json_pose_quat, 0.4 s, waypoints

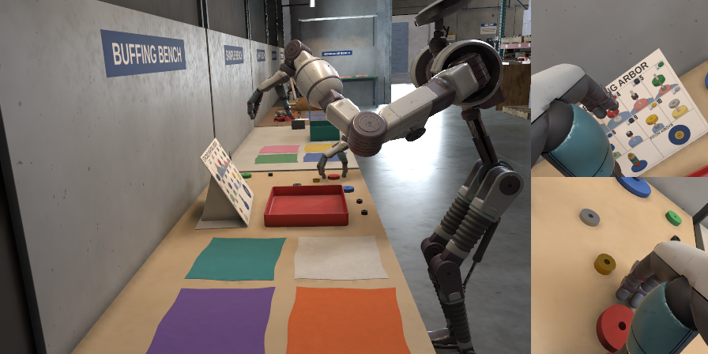R 521 -253 22, -1 -1 -100, 100 0 -1, 75, tips 21 10 153, 29 106 155, 5 106 155. L 776 151 376, 0 0 -100, -100 0 0, 119, tips 22 14 152, 30 -130 154, 6 -130 154. Base. Camera 614 2005 586, 10 -96 -24, -99 -9 -5
{"right": {"position": [0.521, -0.253, 0.022], "rotation": [0.000, -0.707, -0.707, 0.006], "gripper": 0.075, "thumb": [0.021, 0.010, 0.153], "index": [0.029, 0.106, 0.155], "middle": [0.005, 0.106, 0.155]}, "left": {"position": [0.776, 0.151, 0.376], "rotation": [0.001, -0.707, 0.707, 0.001], "gripper": 0.119, "thumb": [0.022, 0.014, 0.152], "index": [0.030, -0.130, 0.154], "middle": [0.006, -0.130, 0.154]}, "base": [0.000, 0.000, 0.000]}

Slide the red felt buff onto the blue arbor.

{"right": {"position": [0.521, -0.253, 0.018], "gripper": 0.076, "index": [0.029, 0.105, 0.155], "middle": [0.006, 0.106, 0.155]}, "left": {"position": [0.776, 0.151, 0.375], "rotation": [0.000, -0.707, 0.707, 0.000]}, "base": [-0.001, 0.000, 0.000]}
